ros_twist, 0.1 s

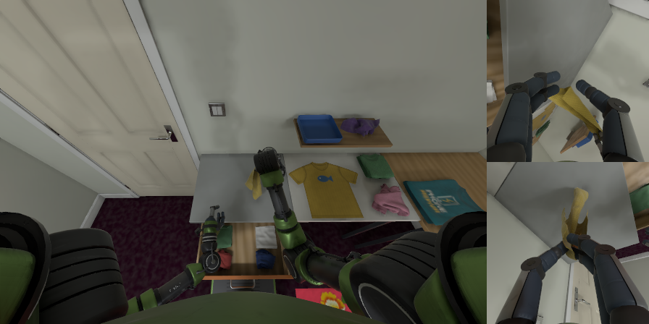R 533 -84 1103, 23 13 -96, -86 49 -14, 0, tips 0 -5 147, 12 7 148, -12 6 147. L 370 124 946, 82 -14 -56, 57 31 76, 24, tips 0 21 146, 12 -20 146, -12 -20 146. Base. Head 0 55. Camera 104 1 1760, 57 0 -82, 0 -100 0

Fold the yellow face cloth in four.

right_twist: {linear: {x: 0.019, y: -0.002, z: 0.007}, angular: {x: 0.04, y: 0.00, z: -0.24}}
right_gripper: {position: 0.000}
right_thumb: {thumb_x: 0.000, thumb_y: 0.000, thumb_z: 0.000}
right_index: {index_x: 0.000, index_y: 0.000, index_z: 0.000}
right_middle: {middle_x: 0.000, middle_y: 0.000, middle_z: 0.000}
left_twist: {linear: {x: 0.032, y: -0.027, z: -0.010}, angular: {x: -0.60, y: 0.14, z: 0.25}}
left_gripper: {position: 0.024}
left_thumb: {thumb_x: 0.000, thumb_y: 0.000, thumb_z: 0.000}
left_index: {index_x: 0.000, index_y: 0.000, index_z: 0.000}
left_middle: {middle_x: 0.000, middle_y: 0.000, middle_z: 0.000}
cmd_vel: {linear: {x: 0.000, y: 0.000}, angular: {z: 0.00}}
head: {pan: 0.00, tilt: 0.00}
